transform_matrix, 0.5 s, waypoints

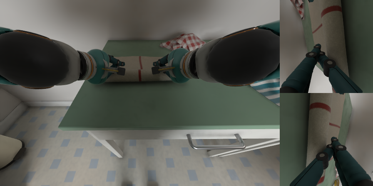R 488 -79 836, 77 25 -59, 56 19 81, 0, tips 0 20 144, 12 21 158, -12 21 158. L 486 84 835, 77 -25 -58, -55 18 -81, 0, tips 0 -22 143, 12 -23 158, -12 -20 156. Base. Head 0 49. Camera 186 0 1041, 66 0 -75, 0 -100 0
right matrix: -0.314 0.557 0.769 0.488 0.949 0.188 0.252 -0.079 -0.004 0.809 -0.588 0.836; gripper: 0.000; thumb: 0.000 0.020 0.144; index: 0.012 0.021 0.158; middle: -0.012 0.021 0.158
left matrix: -0.313 -0.552 0.773 0.486 -0.950 0.185 -0.252 0.084 -0.004 -0.813 -0.582 0.835; gripper: 0.000; thumb: 0.000 -0.022 0.143; index: 0.012 -0.023 0.158; middle: -0.012 -0.020 0.156
base: 0.000 0.000 0.000
head: -0.002 0.851

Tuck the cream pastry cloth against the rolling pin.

right matrix: -0.315 0.558 0.768 0.469 0.949 0.188 0.253 -0.079 -0.003 0.808 -0.589 0.837; thumb: 0.000 0.038 0.132; index: 0.012 0.010 0.156; middle: -0.012 0.009 0.156
left matrix: -0.313 -0.552 0.773 0.466 -0.950 0.185 -0.252 0.084 -0.004 -0.813 -0.582 0.836; thumb: 0.000 -0.034 0.134; index: 0.012 -0.011 0.155; middle: -0.012 -0.013 0.156
head: -0.005 0.850
